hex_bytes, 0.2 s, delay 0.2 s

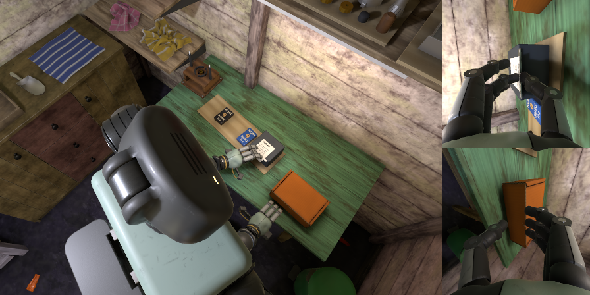R 188 1118 226, 57 58 58, 40 -82 41, 30, tips 0 -25 145, 23 23 147, 0 23 147, -23 23 147. L 136 1116 475, 90 29 34, -27 96 -10, 0, tips 0 14 145, 23 -19 147, 0 -1 141, -23 -18 146. Base. Camera 1212, -1 91 42, 100 1 0

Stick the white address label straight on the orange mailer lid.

8037FF7FC800800800C2C8008008008008008008008008008008008007F073F7EB800800800FFF800800800800800800800800800800800800800800800
